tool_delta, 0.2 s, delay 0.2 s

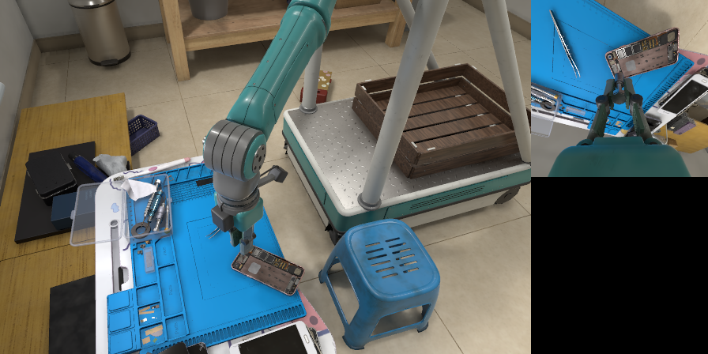R -42 593 396, 0 100 0, 72 0 -70, 14. Camera 673, 0 72 69, 100 -1 0

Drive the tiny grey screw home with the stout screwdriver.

R501500503500500495491
